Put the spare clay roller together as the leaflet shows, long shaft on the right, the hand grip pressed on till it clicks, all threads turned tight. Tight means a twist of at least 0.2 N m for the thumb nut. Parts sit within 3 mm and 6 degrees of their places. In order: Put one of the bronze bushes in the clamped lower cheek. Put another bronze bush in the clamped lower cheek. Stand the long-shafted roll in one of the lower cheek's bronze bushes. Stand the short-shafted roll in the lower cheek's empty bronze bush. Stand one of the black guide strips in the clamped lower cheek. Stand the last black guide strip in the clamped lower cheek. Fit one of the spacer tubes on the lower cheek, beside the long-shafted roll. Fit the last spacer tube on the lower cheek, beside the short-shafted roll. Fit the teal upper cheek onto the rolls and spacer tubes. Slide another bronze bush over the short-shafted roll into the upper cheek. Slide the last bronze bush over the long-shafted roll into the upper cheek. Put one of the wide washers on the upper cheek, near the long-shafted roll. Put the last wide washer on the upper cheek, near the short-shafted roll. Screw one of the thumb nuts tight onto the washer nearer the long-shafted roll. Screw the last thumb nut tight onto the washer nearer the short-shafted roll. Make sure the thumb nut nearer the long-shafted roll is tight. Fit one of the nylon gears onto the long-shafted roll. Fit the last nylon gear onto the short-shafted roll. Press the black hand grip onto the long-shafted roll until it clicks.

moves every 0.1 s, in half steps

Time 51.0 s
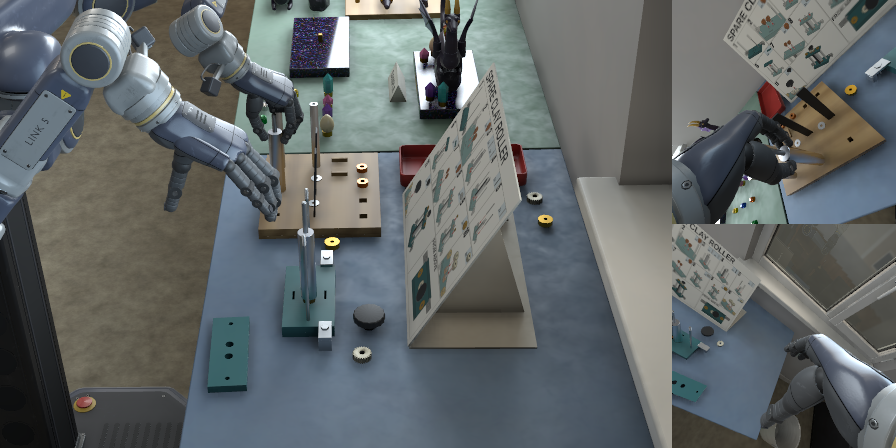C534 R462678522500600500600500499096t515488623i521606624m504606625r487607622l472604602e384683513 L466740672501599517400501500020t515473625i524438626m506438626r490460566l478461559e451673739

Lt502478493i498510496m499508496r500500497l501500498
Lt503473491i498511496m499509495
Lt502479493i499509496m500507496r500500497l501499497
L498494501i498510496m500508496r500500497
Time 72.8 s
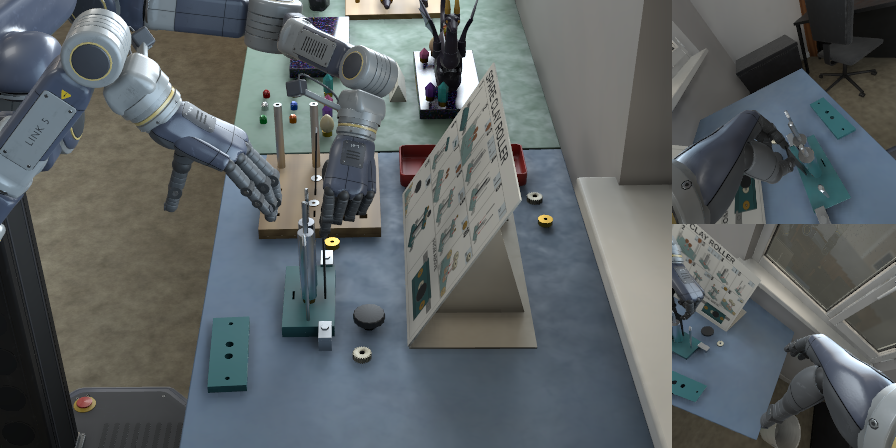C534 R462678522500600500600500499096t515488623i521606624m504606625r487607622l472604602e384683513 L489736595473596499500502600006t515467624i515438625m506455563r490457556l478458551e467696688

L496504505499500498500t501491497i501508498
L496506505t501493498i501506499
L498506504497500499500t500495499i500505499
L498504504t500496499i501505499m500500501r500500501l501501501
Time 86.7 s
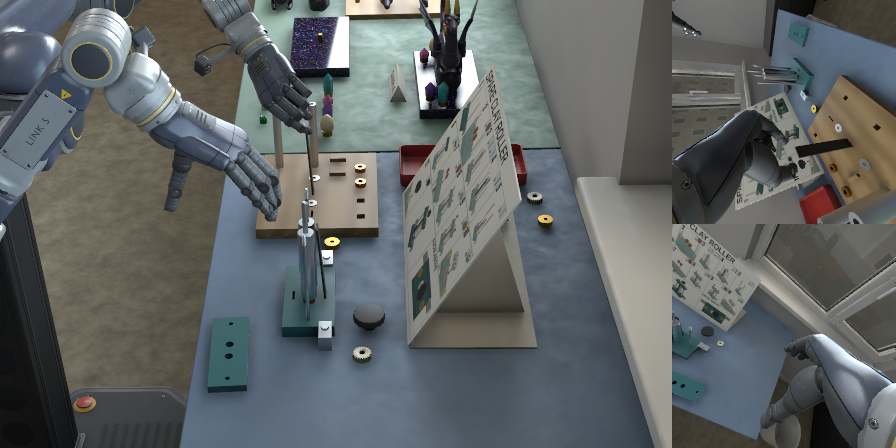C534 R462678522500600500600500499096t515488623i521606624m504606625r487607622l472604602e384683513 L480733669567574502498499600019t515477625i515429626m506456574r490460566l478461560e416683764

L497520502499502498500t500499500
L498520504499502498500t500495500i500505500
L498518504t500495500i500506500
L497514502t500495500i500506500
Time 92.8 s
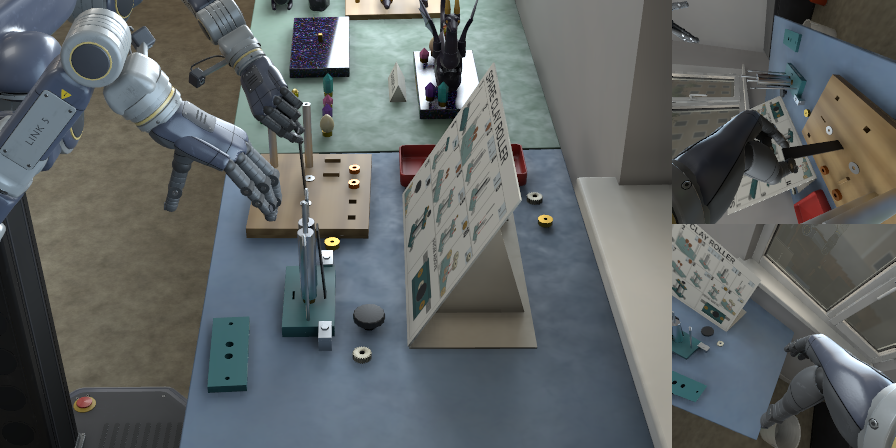C534 R462678522500600500600500499096t515488623i521606624m504606625r487607622l472604602e384683513 L476739670568574500499501600007t515469624i516439625m507456566r490460559l479460553e411688766

Li500505499
Lt500493499i500506499r499498500
L499498503t501492498r499498500
L501498502501500502500t501494498i501506498
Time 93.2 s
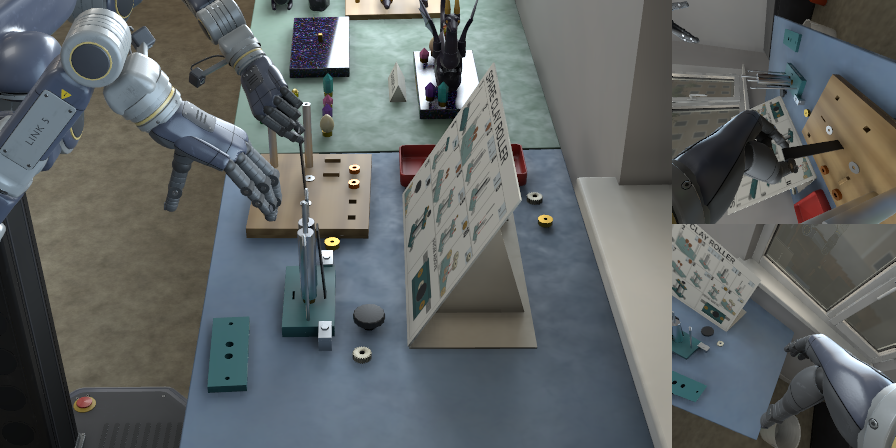C534 R462678522500600500600500499096t515488623i521606624m504606625r487607622l472604602e384683513 L476739670567574500499500600007t515469624i515438626m507456565r490458558l478459552e411688766

L503496501t501496499i501504499m500500501l500501501
L503494501500500504500t500497499m500500502r500501502l500501502
L503494501t500498499i500502499m500500503
L500492500499500503500t500498500m500500504r500501503l501501502
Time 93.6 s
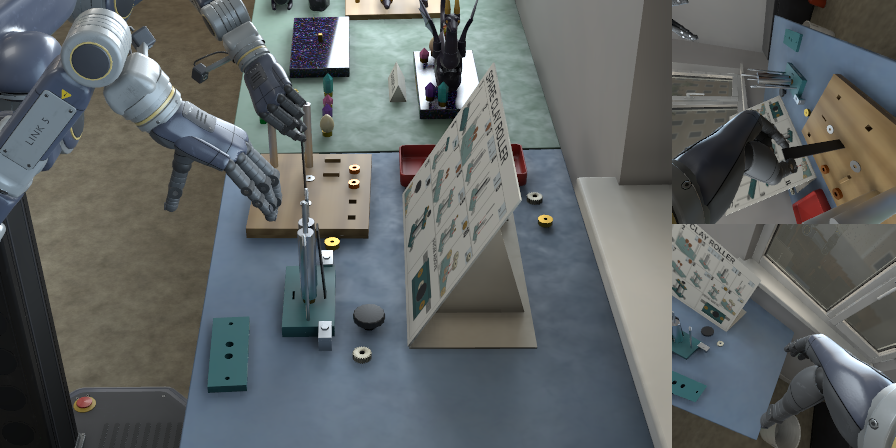C534 R462678522500600500600500499096t515488623i521606624m504606625r487607622l472604602e384683513 L477738670565576500499500600008t515470624i516438625m507456567r490459560l478460554e413684765

L500492500t500498500r500501503l501501502
L501490502501500502500t501494499i501505499
L501488502t501490497i501509498m500500499r500500499l500499499
L500488500m500500497r500500497
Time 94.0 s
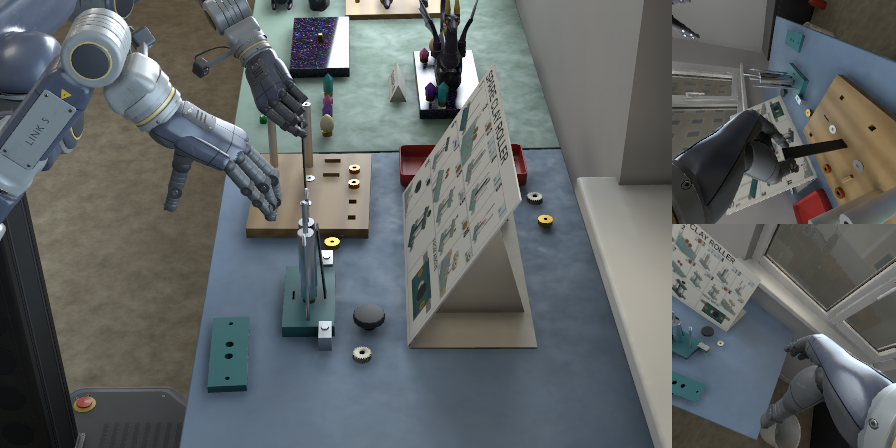C534 R462678522500600500600500499096t515488623i521606624m504606625r487607622l472604602e384683513 L478736670564576501500500600007t516469624i515438625m507456568r490459561l478460555e415681765

L498488501t500493498i501508498l501499498
L498486501t500495499i501506498m500500497r500499498l500499498
L498488501t500497500i501505499m500500499
L498490501i500503499m500500501r500499500l500500501
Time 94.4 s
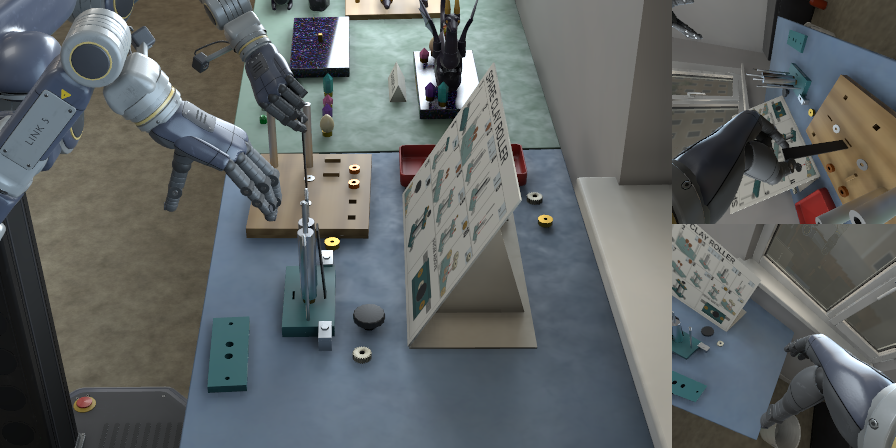C534 R462678522500600500600500499096t515488623i521606624m504606625r487607622l472604602e384683513 L478733670564576501499500600008t515470624i516439626m507456566r490458558l478459553e415678765

Lt500497499m500500502r500500502l501501502
Lt500498499i500502499m500500503r500501503l501501502
Lm499500503l501501502
Lm499500503r500501502
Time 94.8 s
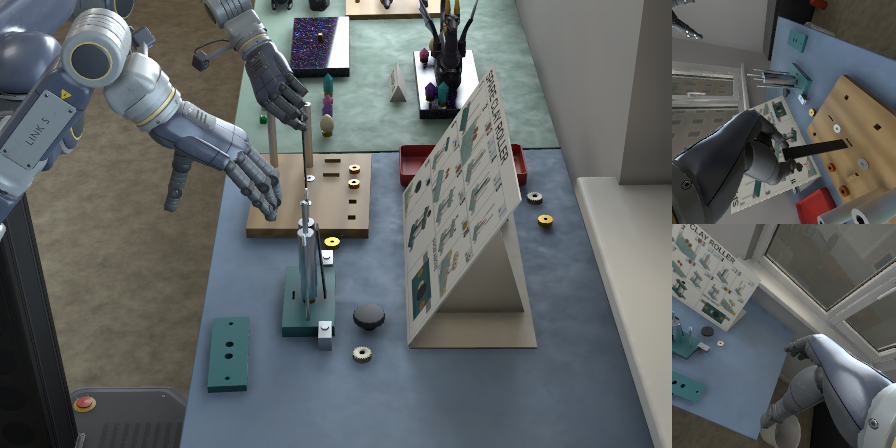C534 R462678522500600500600500499096t515488623i521606624m504606625r487607622l472604602e384683513 L478733670565576501499500600008t515470624i515438625m506456569r490459561l479460556e414678765

L497498499t501493499i501506499r500500501l500500501
L492492491t501489498i502510498m500500498r500499498l500499499
L488484477t501490497r500500497l500500498
L481482450t500490497i501511497m500500497r500500497l500499498
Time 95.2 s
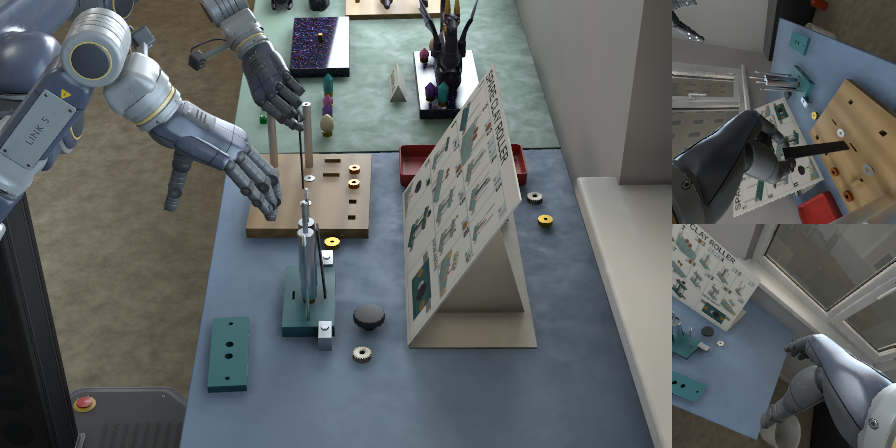C534 R462678522500600500600500499096t515488623i521606624m504606625r487607622l472604602e384683513 L476731666565576501499500600006t516469624i516438626m506456568r490459560l479460554e417679764

L477482425t501491498i501510497m500500497r500499497l500499498
L479484408m500500497r500499497l500499498e616530441
L480488399i501509497m500500497l500499498
L484492397t500493498i501508498m500499498r499499499
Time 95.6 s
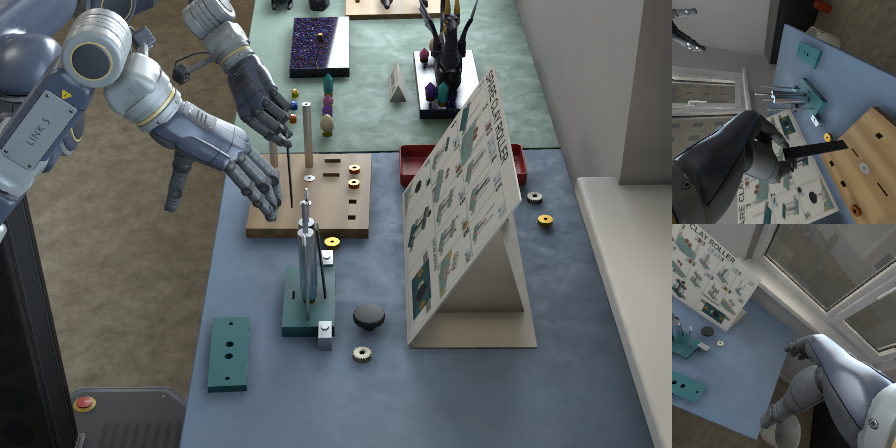C534 R462678522500600500600500499096t515488623i521606624m504606625r487607622l472604602e384683513 L472728645564577501499500600007t516469625i515439626m506456564r490458557l478458552e440685751

L488496397t500494498i501506498
L494500398498498501500t500495499i501505499m500500501r500500501l501501501
L497502399m500501503r500501502l501501502e571504379
L501504398t501492498i501507498e555500384
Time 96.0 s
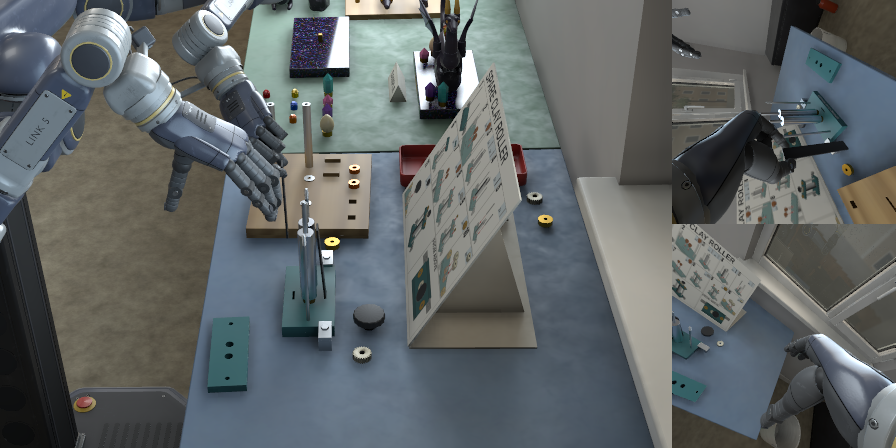C534 R462678522500600500600500499096t515488623i521606624m504606625r487607622l472604602e384683513 L472728622564577501498500600007t515469625i516438626m506456565r490458558l479459553e460688725

L504506399t501493498m500500501e540502386
L507510400t500495498i500506498
L511510404t500496499i500505499m500500501r500500501
L510510424t500493498i501507498
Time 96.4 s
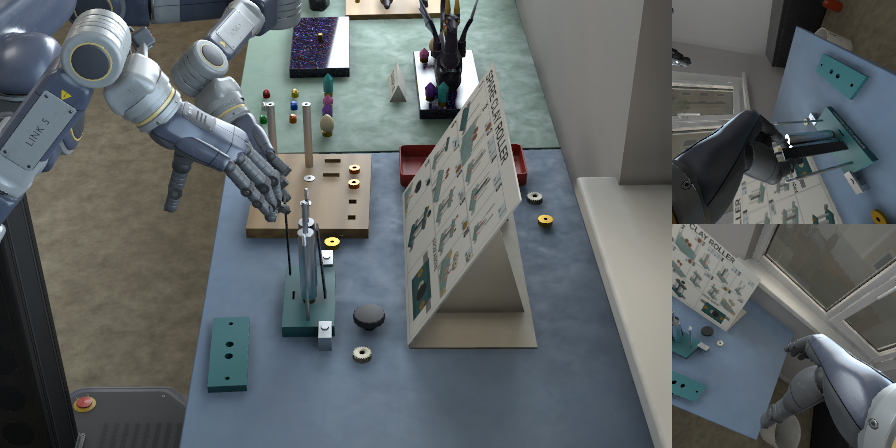C534 R462678522500600500600500499096t515488623i521606624m504606625r487607622l472604602e384683513 L474730600564577502498500600007t516470624i515438626m506456566r490459559l479459554e467690701

L509510445t501490497i502510497m500500499r500499499l500500499
L505514474m500499498r500499498
L500516493t501490498m500499498r500499498l500499498e499506491
L499508503i501510497m500499498r500499498
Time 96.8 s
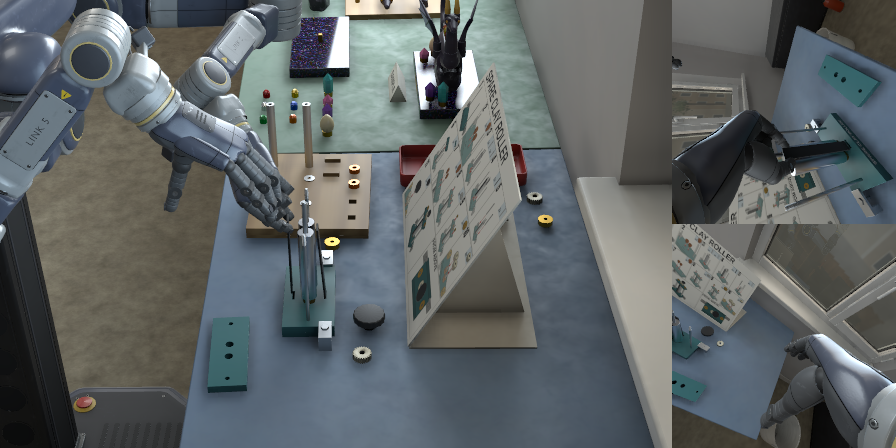C534 R462678522500600500600500499096t515488623i521606624m504606625r487607622l472604602e384683513 L475734594564577501498500600007t516469624i516439626m506455565r490457557l478459552e467692694

hold
hold
Lt501492498i501509498m500500499
Lt500493498i501507498
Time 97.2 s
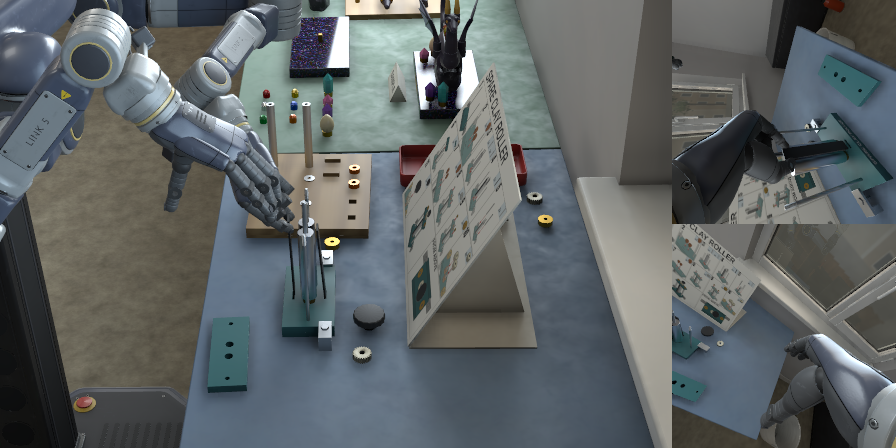C534 R462678522500600500600500499096t515488623i521606624m504606625r487607622l472604602e384683513 L475734595564577501498500600007t516469624i515439626m506455563r490457556l478458551e467692694

Lt500494498i501506498m500500501r500500501
Lt500495499i501505499m500501502r500501502l501501501
Lt500496499i500504499m500501503l501501502
Lt501492498i501508498r500501502
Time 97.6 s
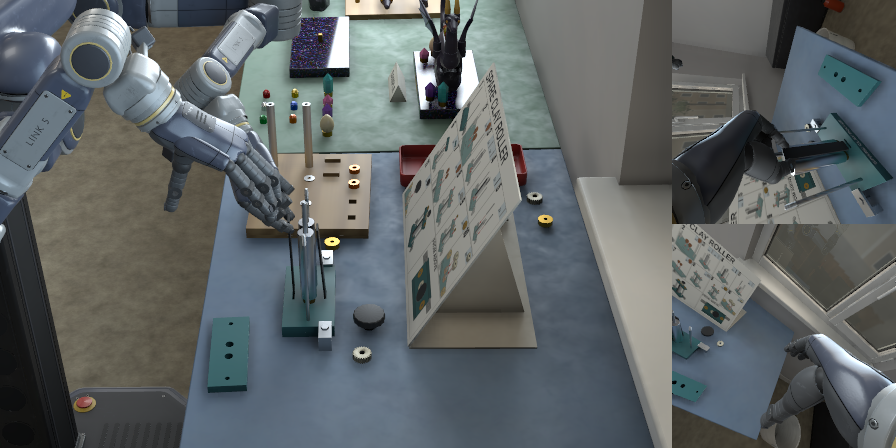C534 R462678522500600500600500499096t515488623i521606624m504606625r487607622l472604602e384683513 L475734595564577501498500600007t515469624i515438626m507456565r490458558l479459553e467692694

Lt501493499i501507498
Lt500495499i501506498
L498500501t500496499m500500501
L498502504497502499500t500496499i500504499m500500502r500500501l500501501
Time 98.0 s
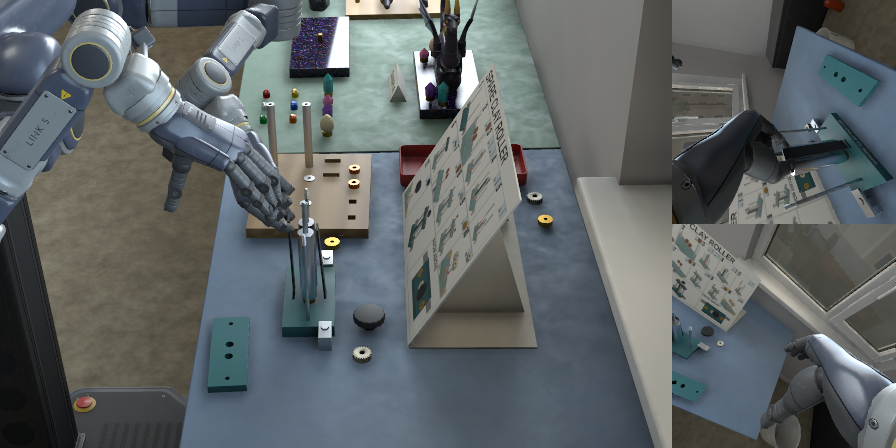C534 R462678522500600500600500499096t515488623i521606624m504606625r487607622l472604602e384683513 L475734594564577501499501600008t515470625i515439625m507456566r490458559l479459554e467692694

L498502504496504500500m500500502
L498502504497504502500t501492498i501506498
Lt501493498m500500499r500500499l500499500
hold
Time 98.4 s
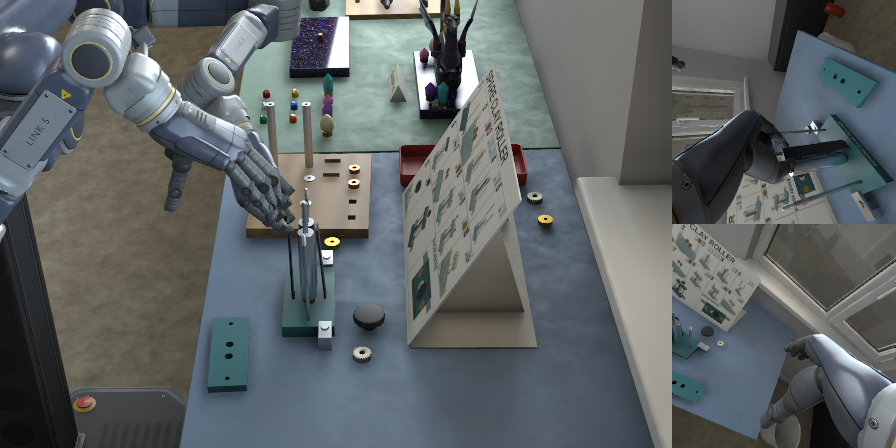C534 R462678522500600500600500499096t515488623i521606624m504606625r487607622l472604602e384683513 L475734595563577498501502600007t516469624i515438625m507456567r490458560l478460554e467693697

Lt500491498i501509498l500499499
Lt500489497i501511497m500499498r500499498l500499498
Li502511497m500500497
Lt501490497m500500497r500499498l501500498
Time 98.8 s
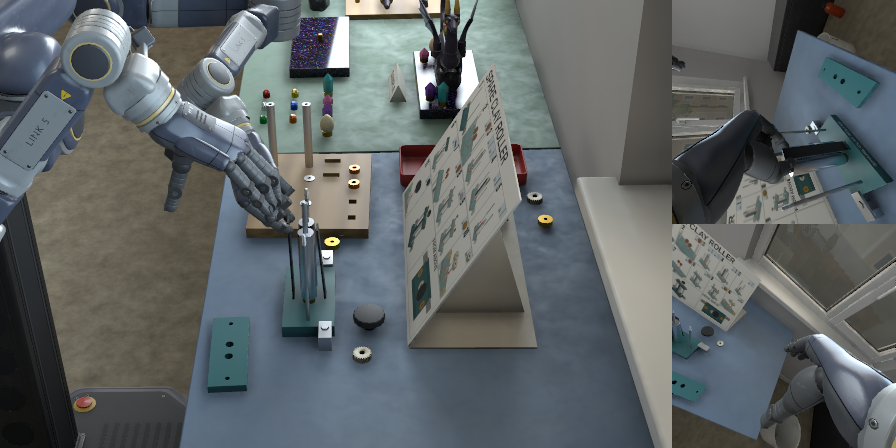C534 R462678522500600500600500499096t515488623i521606624m504606625r487607622l472604602e384683513 L475734595563577498501502600007t515469624i516439626m507456564r490457558l478458552e467693697

Lt501492498i501509498m500500498
Li501508498
Lt501493498m500500501
Lt500495499i501506498m500500502r499500501l500500501
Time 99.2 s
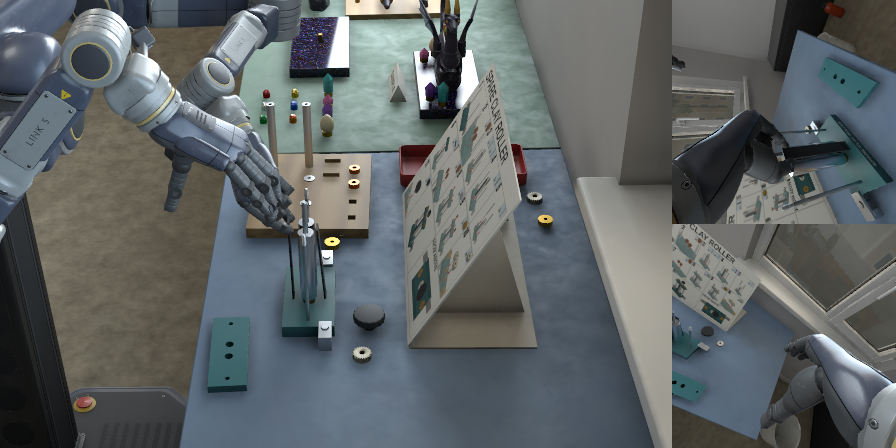C534 R462678522500600500600500499096t515488623i521606624m504606625r487607622l472604602e384683513 L475734595563577498501502600007t515469624i516438626m507456564r490457557l479459551e467693697

Lt500496499i500505498m500500503r500501502l500501502
L498500501500502500500t500497499i500504499m500500504r500501503l500501503
L500504500500504500500t501495499i501505499r500501503
L500506500t501490498i502509498r500500501
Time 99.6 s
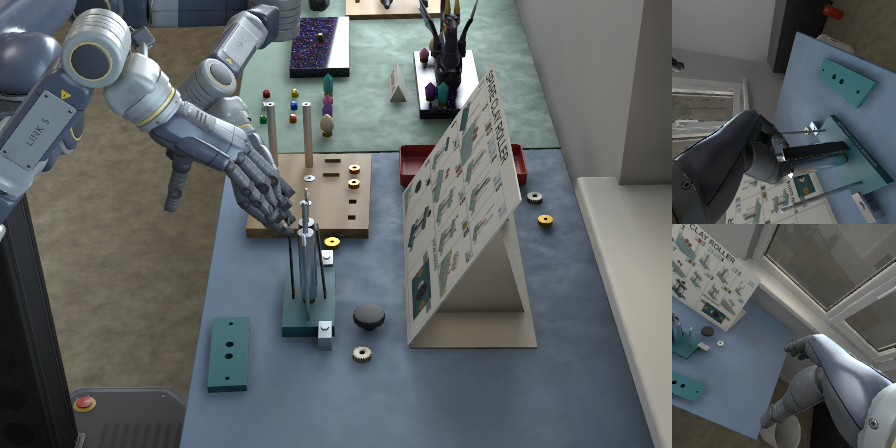C534 R462678522500600500600500499096t515488623i521606624m504606625r487607622l472604602e384683513 L475735594563578497502502600007t515469624i515438626m507456568r490459560l478460554e467693697

L498506501t501489497i502511497m500500498r500499498l500499499
L497504502t501491497i501509497m500500497l501499498
L498506504t501494498i501508498
Lt501495499i500506498
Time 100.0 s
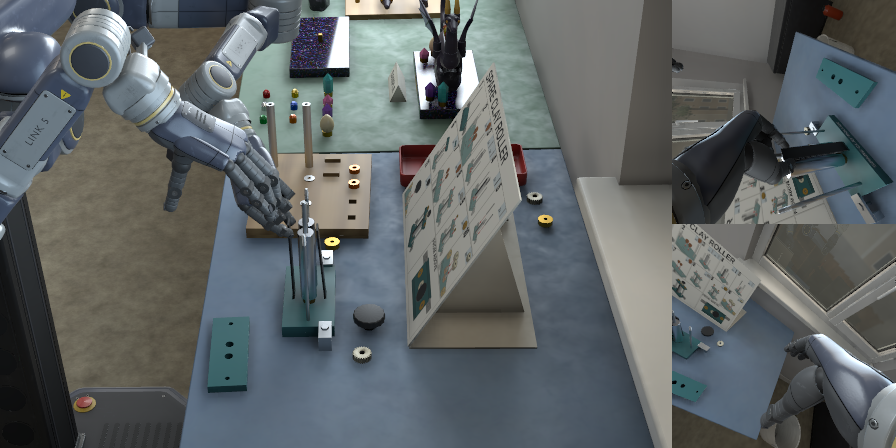C534 R462678522500600500600500499096t515488623i521606624m504606625r487607622l472604602e384683513 L475736594563577497502502600007t515469624i516439626m507456565r490458558l479459553e467694697

Lt502492498i501508498m500500501
L498498501t503489498i502511497m499500500
Lm500499499r500500499l500500499
Lt502489497m500499498r499500498
hold
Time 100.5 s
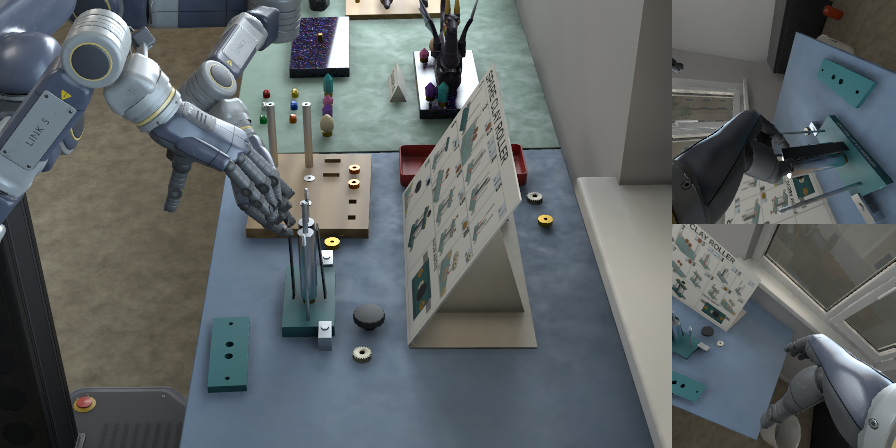C534 R462678522500600500600500499096t515488623i521606624m504606625r487607622l472604602e384683513 L475735594563577497502502600007t515469624i516439626m507455564r490458557l479459552e467694697

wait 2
L499498503t502493498i501508497m500500499
L499496503t502494499i501507498m500501500
L499494503t501495499i500505499m500501502r500500502l500500501
L497492502t501492498i501507498l500500502
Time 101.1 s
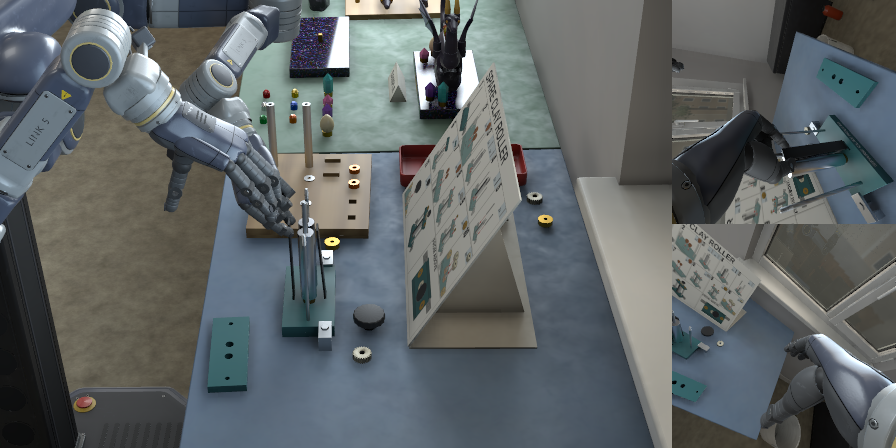C534 R462678522500600500600500499096t515488623i521606624m504606625r487607622l472604602e384683513 L475735594563578497502502600007t516469624i516438626m507456564r489458557l478459552e467693697

Li501508498l500500501
L498496501t500494498i501507498
Lt500495499i500506499m500500501l501500501
Li500505499m500500502r500501501l501501501
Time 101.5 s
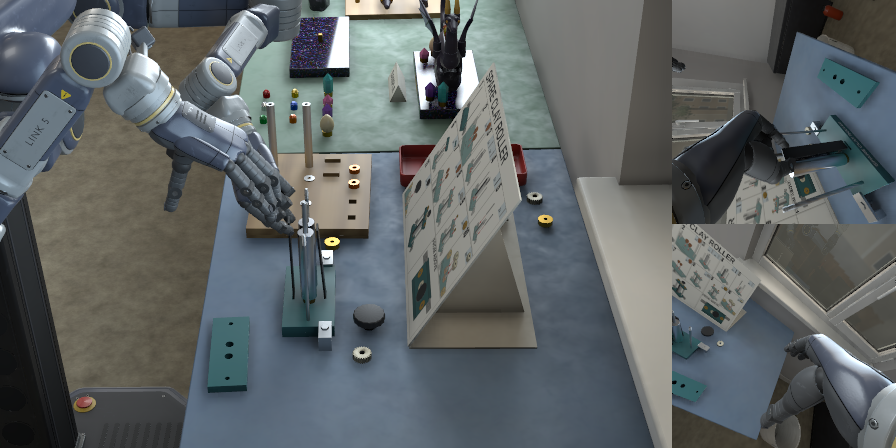C534 R462678522500600500600500499096t515488623i521606624m504606625r487607622l472604602e384683513 L475734594563578497502502600007t516469624i515438626m507456565r490458558l478459553e467693697

Lt500494499i501507498
Lt500495499i501506498
Lt500496499i501504499m500500501r500500501l500500501
Lt500496499m499500502r500500502
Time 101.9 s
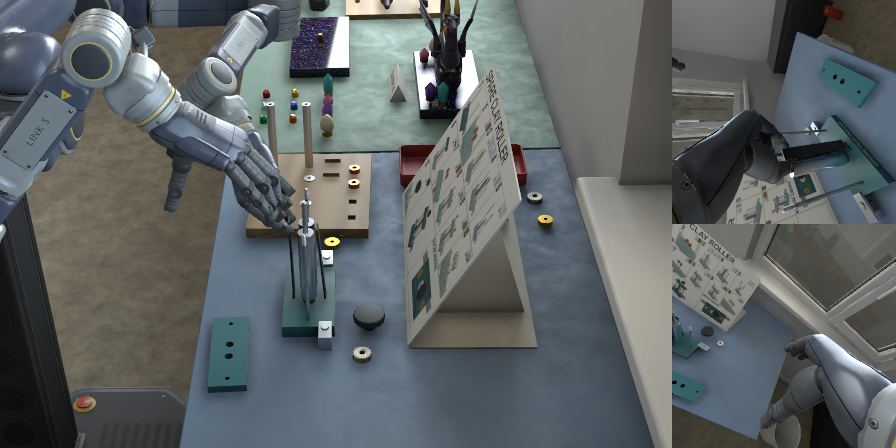C534 R462678522500600500600500499096t515488623i521606624m504606625r487607622l472604602e384683513 L475734594563577497502502600008t516470625i515439626m507456567r490459560l478460554e467693697

Lt500497499i500503499m499500503l501500502
Lr500501502
Lm500500502r500501502l501501502
L498498504500504500500t500494499i501505499
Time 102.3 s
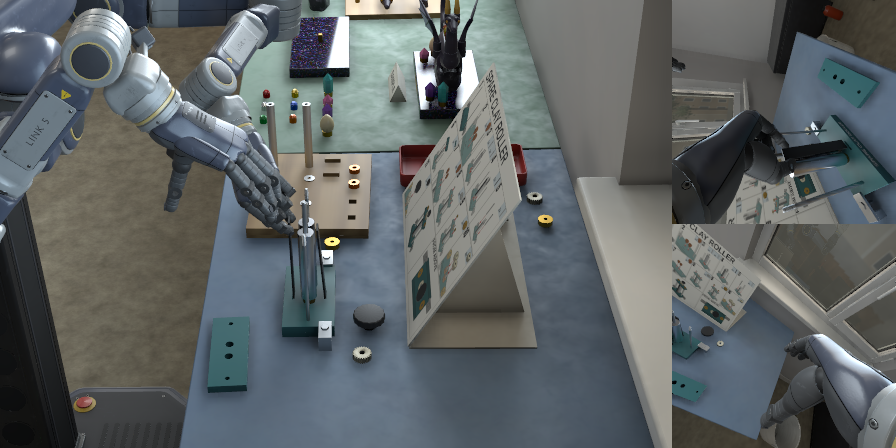C534 R462678522500600500600500499096t515488623i521606624m504606625r487607622l472604602e384683513 L475734594563577497502502600008t516470624i515438626m506456570r490459562l479460556e467693697

L498500504500510500500t500490498i501510498m500500499r500499499l500500499
L499500506502518499500t501489497i502511497m500500497r500500497l500500498
L499500506503524501500t501491498i502510497r500500497l501499498
L500500504503520501500t500494498i501507497m500500497r500499497l501499498
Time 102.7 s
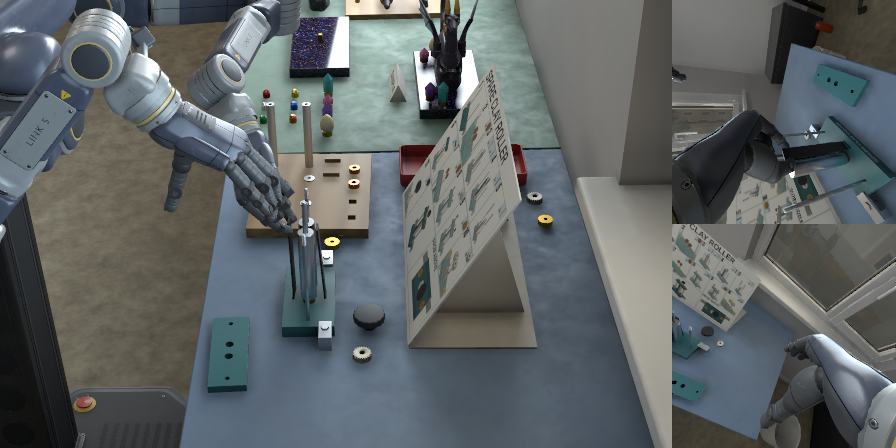C534 R462678522500600500600500499096t515488623i521606624m504606625r487607622l472604602e384683513 L475734595562578490515501599007t516469624i516439626m506456568r490459560l479460555e467691701

L500498504502512499500t500495498i500506498l500499498
L499498503500506500500t500496499i500504499m500500499r500499500l500500499
Lt501493499i501506499m500500501r500500501l500500501
Lt501489497i501510497m501500500r499500500l501500500
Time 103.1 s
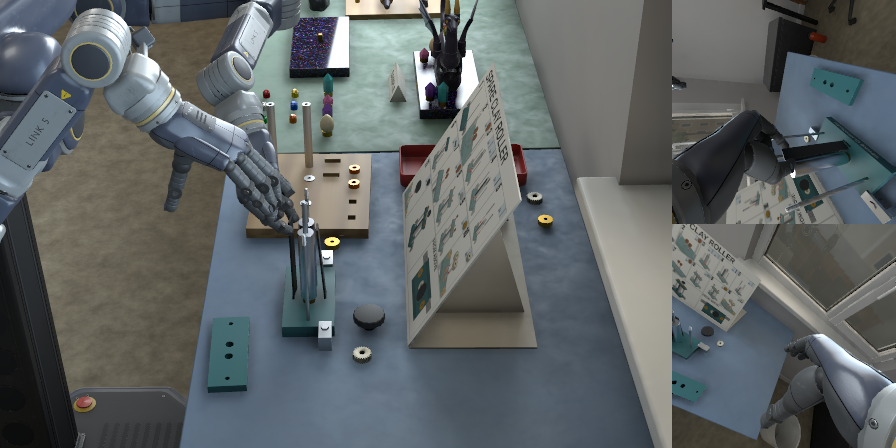C534 R462678522500600500600500499096t515488623i521606624m504606625r487607622l472604602e384683513 L476734595562578487521500598007t515470624i515438626m506456567r490458559l478460554e467690703

Lm500500498r500499498l500499499
Lt500493498i501508498l500499498
Lt500494499i501506498l500500499
Lt501495499m500500501r500500501l501500500
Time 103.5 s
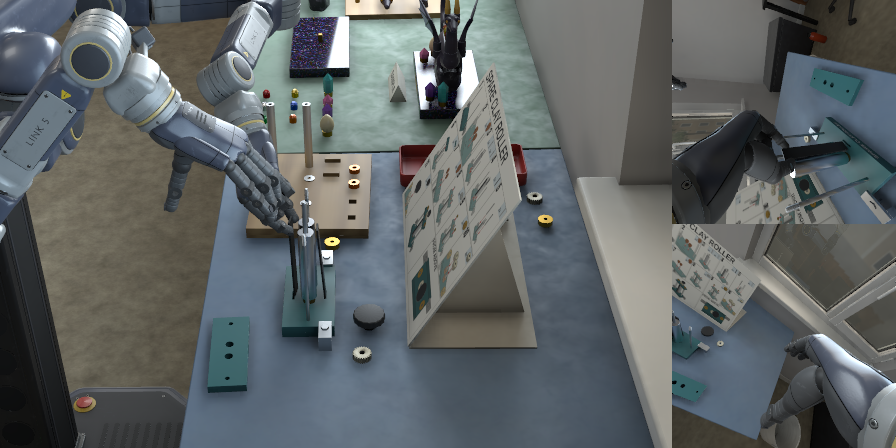C534 R462678522500600500600500499096t515488623i521606624m504606625r487607622l472604602e384683513 L476734595562578487521500598007t515469624i515439626m506456565r490457558l478459552e467690703

Li501505499r500501501l501501501
Lm500500502r500501502l500501502
Lt500493498i501506498
Lt500495499l500500501
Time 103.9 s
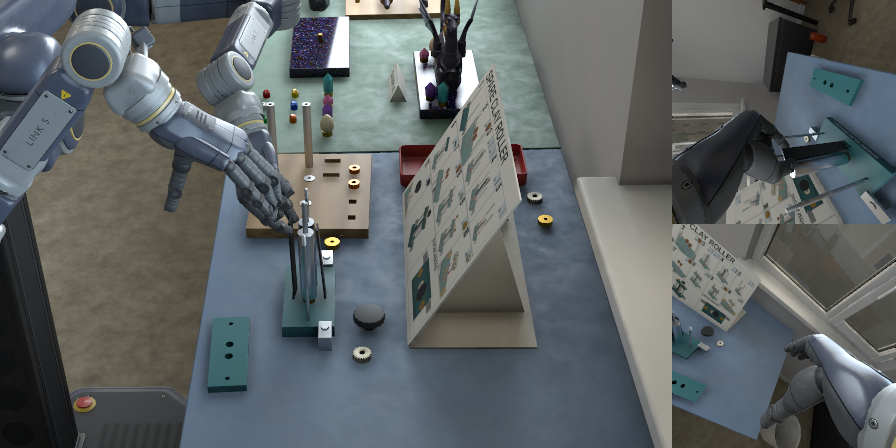C534 R462678522500600500600500499096t515488623i521606624m504606625r487607622l472604602e384683513 L475734595562578487521500598007t516469624i516438626m507456567r490458560l478460554e467690703

L497500502t500496499i500505499m500500501r500500501
L497500502498498501500t500494499i500506499m500500501l501500501
Lt501489497i502510497m500500499r500500499l500500499
Lt500491498i501509497m500500498r500499498l500499498
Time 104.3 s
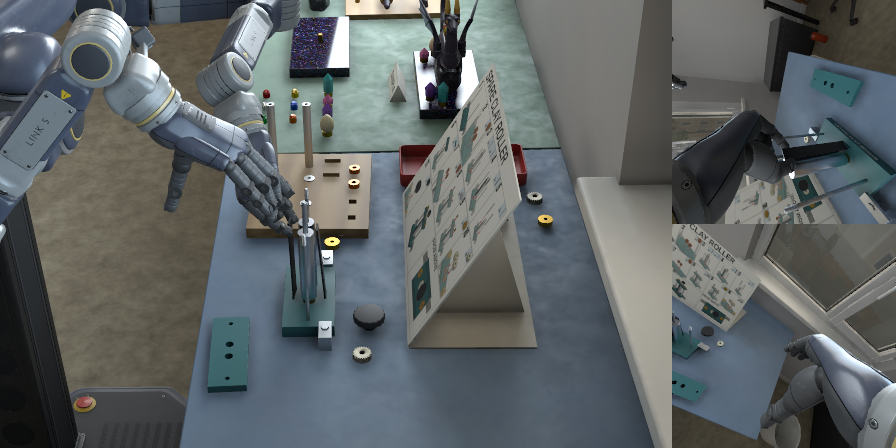C534 R462678522500600500600500499096t515488623i521606624m504606625r487607622l472604602e384683513 L475735595561578487520501598007t516469625i515439626m507456567r490459560l479460555e467691703

Lt500494498i501507498
Lt500495499i500505499l501500500
Lm500500501r500501501
Lt501495499i501505499m500500502l500501502
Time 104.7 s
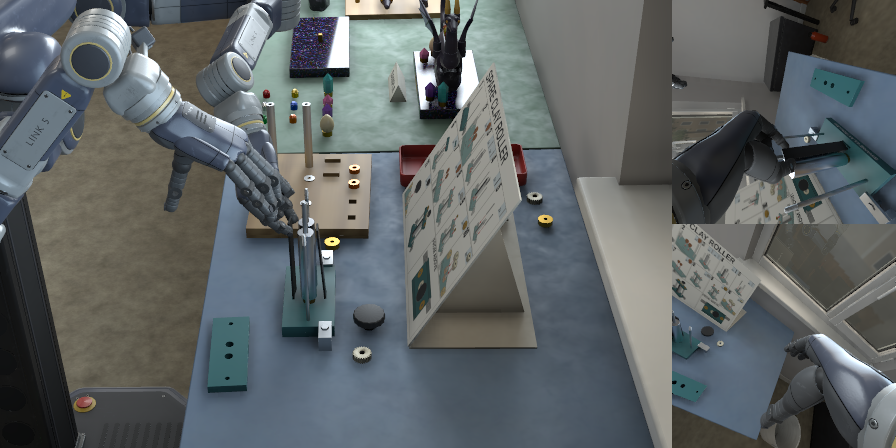C534 R462678522500600500600500499096t515488623i521606624m504606625r487607622l472604602e384683513 L475735595561578487520501598007t515470625i515438626m507456566r490458559l479459553e467691703

Lt501496499i501504499m500500503r500501502
Lt500497499r500500502l500500502
Li500503499m500500502r500500502
Lm500500502r500500502l501500502
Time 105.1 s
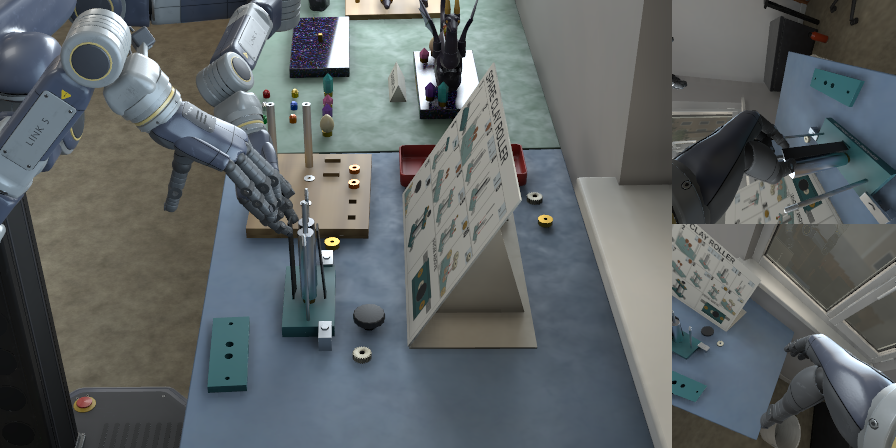C534 R462678522500600500600500499096t515488623i521606624m504606625r487607622l472604602e384683513 L475735595561578487520501598008t515470624i516438626m507456569r490459561l478460555e467691703

Lm500500502
L500500500500502500500t501494499i501506499
L501500497500504500500t501493498i501508498m500500499r500500499l500500499
L501500497m500500497r500500497l500500498
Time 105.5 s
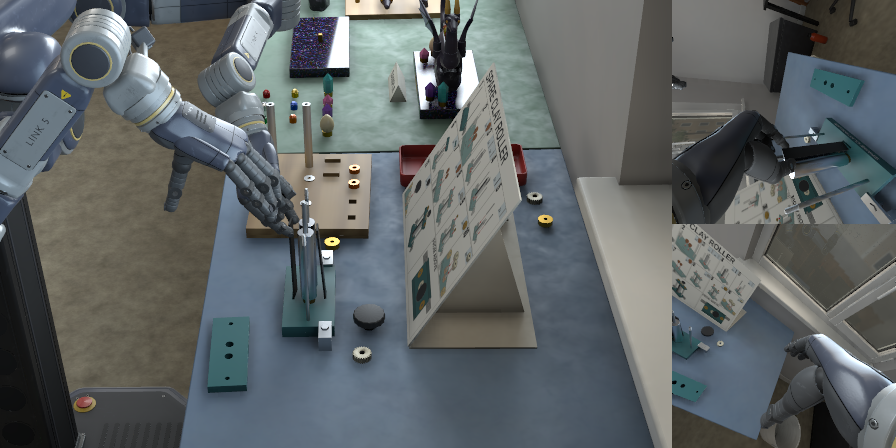C534 R462678522500600500600500499096t515488623i521606624m504606625r487607622l472604602e384683513 L476735594561578486521501598007t516469624i515438626m507456570r490459563l479460557e467691703

L500502500t500494499i501506498l500500498
L498504501t500495499i501505498
L498506501
L499506503r499500500
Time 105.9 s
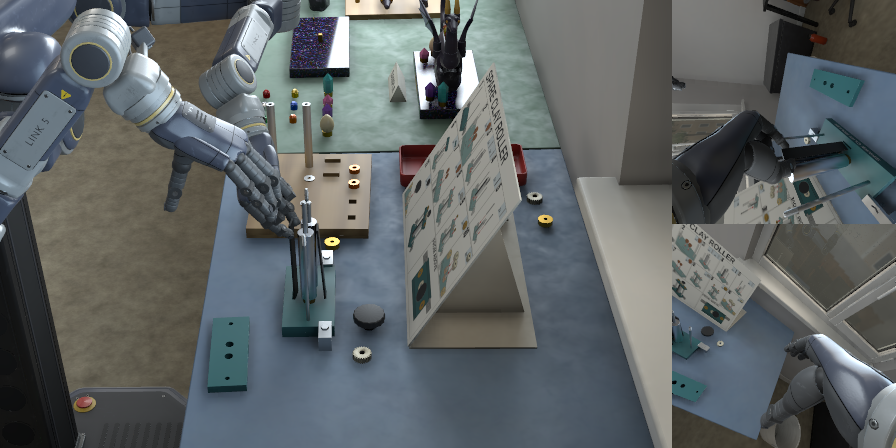C534 R462678522500600500600500499096t515488623i521606624m504606625r487607622l472604602e384683513 L476736594561578486522501598007t515470624i516439625m507456568r490459560l479460555e467691703

L498506504t501491498i501508498
Lt502489497i501510497m500500498r500499498l500499498
Li502511497m500500497
Lt503489497r500499497l500499498
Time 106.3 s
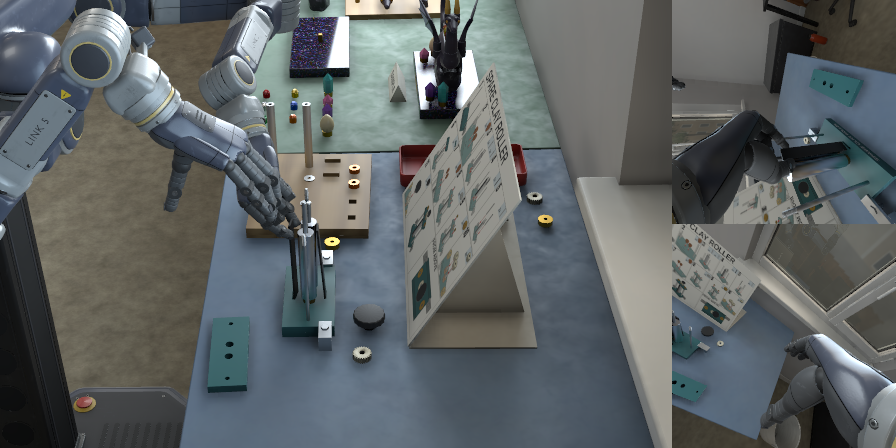C534 R462678522500600500600500499096t515488623i521606624m504606625r487607622l472604602e384683513 L476736594561578486522501598006t514469624i515439625m507456566r490458559l478459553e467692703

Lm500499498l500499498
Lm500499498r500499498
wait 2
L499500503
L499496503
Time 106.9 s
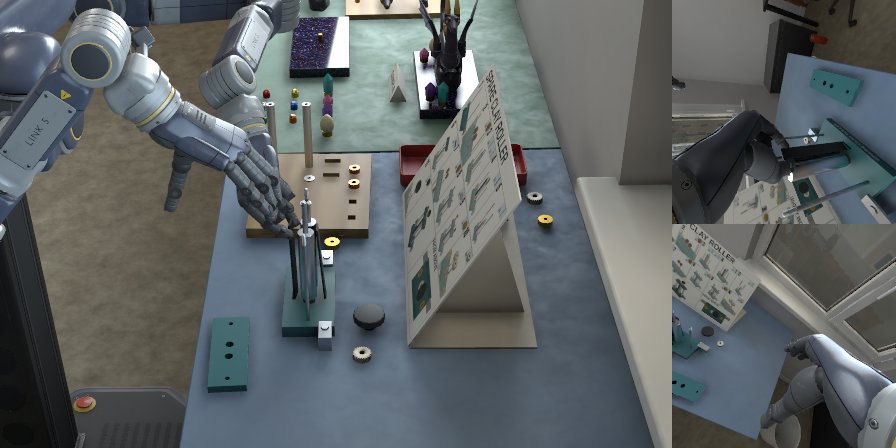C534 R462678522500600500600500499096t515488623i521606624m504606625r487607622l472604602e384683513 L476736594561578486522501598007t515469624i516439626m507455563r490457556l478458551e467692703

L499494503
L498494501e502488499
L498494501t501491497i501510497
hold
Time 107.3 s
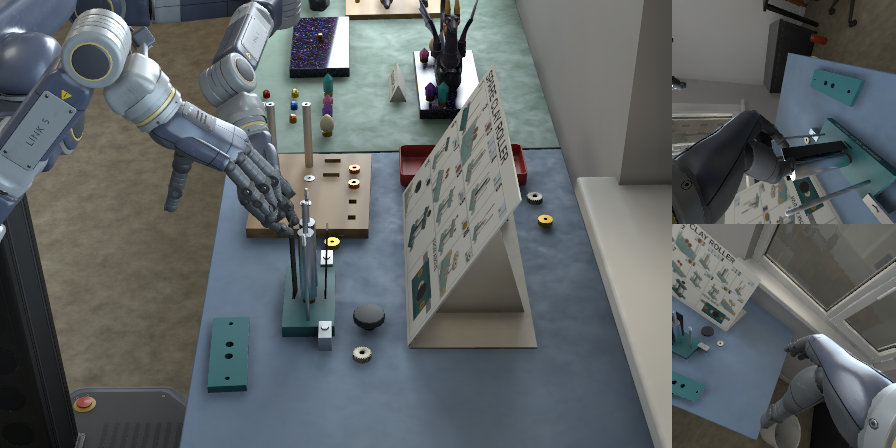C534 R462678522500600500600500499096t515488623i521606624m504606625r487607622l472604602e384683513 L476735594561578486522501598007t516469624i516439626m507455563r490457556l478458551e467690703

Lt501491498
Lt501490498
Lt501489497i502511497
hold
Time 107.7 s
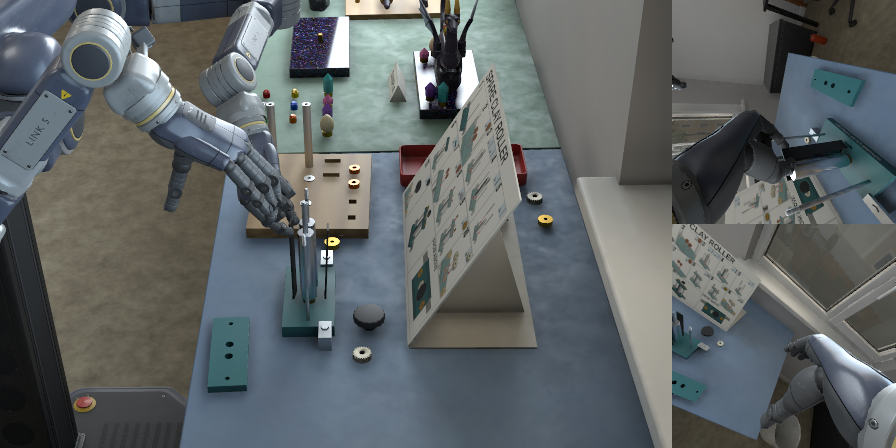C534 R462678522500600500600500499096t515488623i521606624m504606625r487607622l472604602e384683513 L476735594561578486522501598007t516469624i516439626m507455563r490457556l478458551e467690703

Lt501491497i502510497
Lt501492498i501509497
Lt501493499i501508498
Lt501491498i501509498
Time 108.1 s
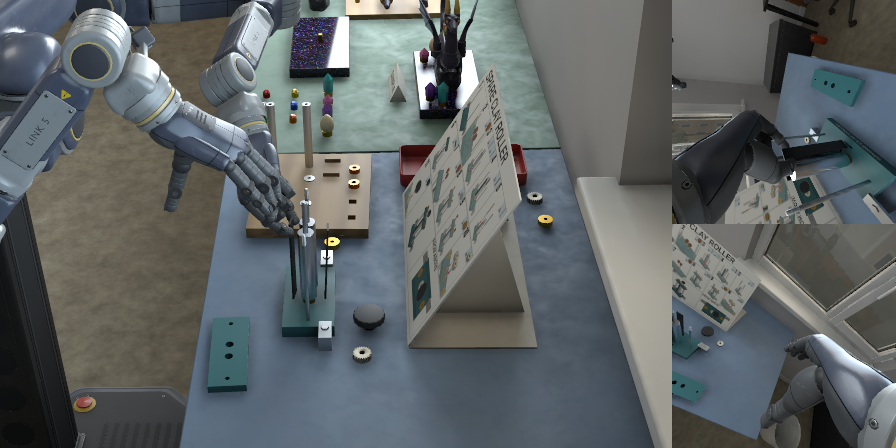C534 R462678522500600500600500499096t515488623i521606624m504606625r487607622l472604602e384683513 L476735594561578486522501598007t516469625i516439626m507455563r490457556l478458551e467690703

Lt500489497i501510497
L496498505499502498500t500492498i501509498
L495500508t500494498i501507498m499500501r499500501l501500501
L495500508496502498500t501495499i501505499m499501502r500501502l501501502
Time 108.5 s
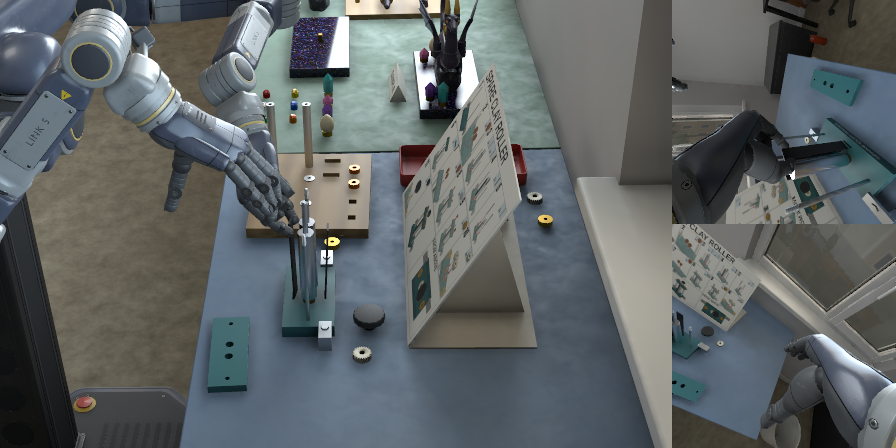C534 R462678522500600500600500499096t515488623i521606624m504606625r487607622l472604602e384683513 L476735595562577485523501597007t516469624i515438626m506455564r490457557l478458552e467690703

L495500508496502498500t500496499m500501503r500501503
Lt500497499i500504499m500501504r500501503l500501503
Li500504499m500500504r500501503l500501503
Li500503499m500500504r500501503
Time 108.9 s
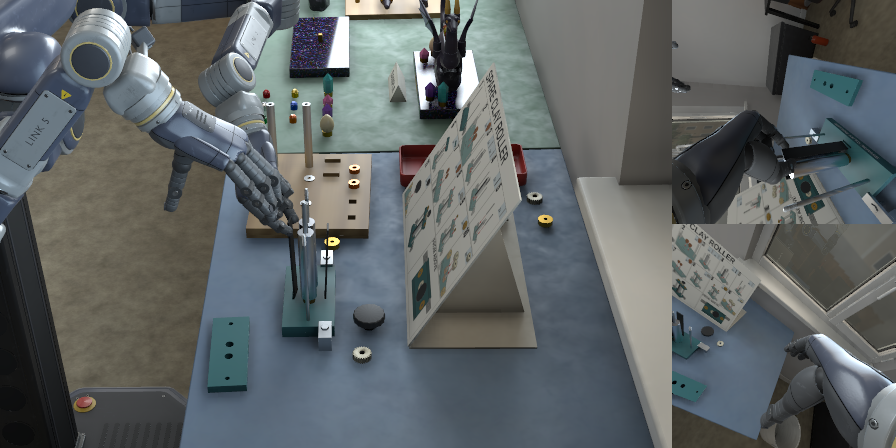C534 R462678522500600500600500499096t515488623i521606624m504606625r487607622l472604602e384683513 L475735595562577483523502597008t516470624i515438626m506456568r490459561l478460555e466691705

Lt500497500l501501502
Lm500500502r500500502
Lt500494499i501506499r500500501
Lt500495499i501505499m500500499r500500499l500499499
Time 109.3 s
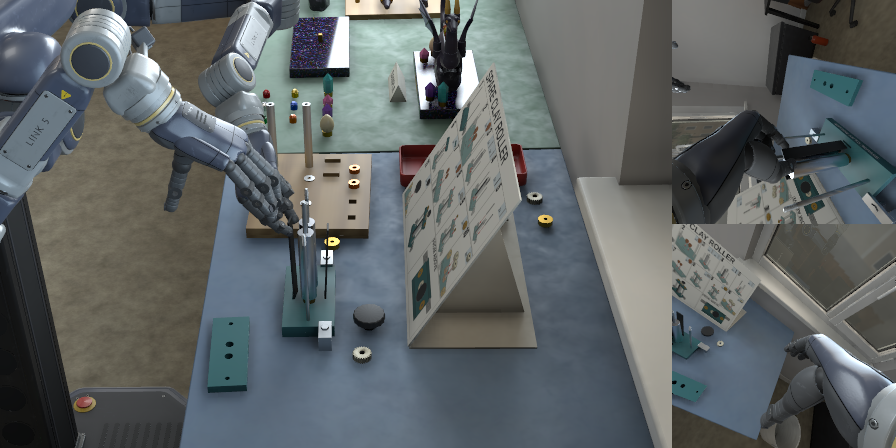C534 R462678522500600500600500499096t515488623i521606624m504606625r487607622l472604602e384683513 L475735595562577483523502597007t516470625i515438626m507457571r490459563l479461557e466691705

Lt500496499i501504499m500500499r500500499
Lt500497499
Li500503499m500500501r500500501l500500501
Lt500497499
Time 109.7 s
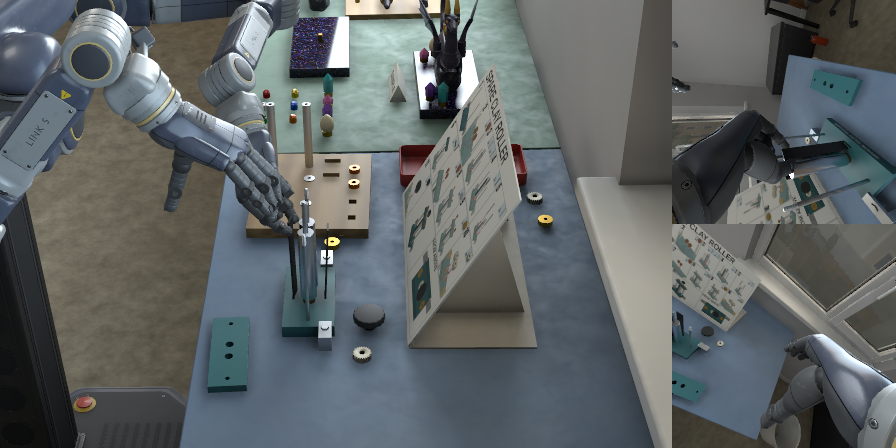C534 R462678522500600500600500499096t515488623i521606624m504606625r487607622l472604602e384683513 L475735595562577483523502597008t515470625i516438626m507456570r490459562l478460556e466691705

L497498502499502498500m500500502
L497498502496502498500r500500501l501501501
L497498502496502498500
L497498502498502497500t500495499i500504499
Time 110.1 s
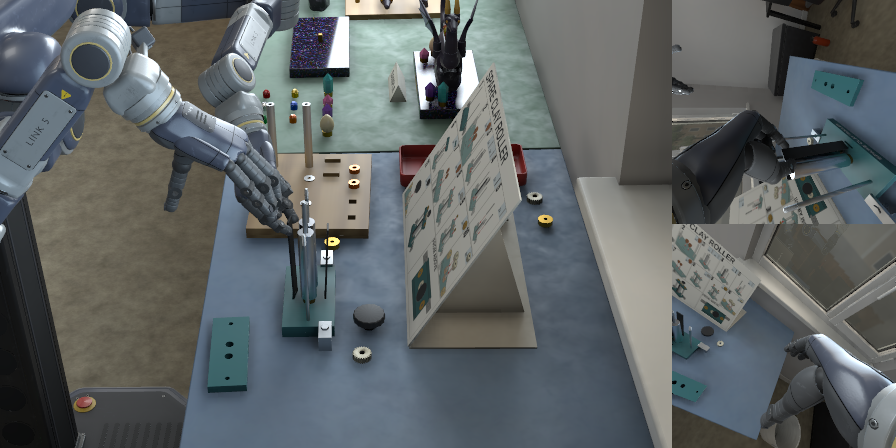C534 R462678522500600500600500499096t515488623i521606624m504606625r487607622l472604602e384683513 L475735595563575481525504597008t515470625i515438626m507457572r490459563l479461557e466692706

Lm500500499r500500499l500500499
Li501505499m500500498
Ll500499499
Lt500496499
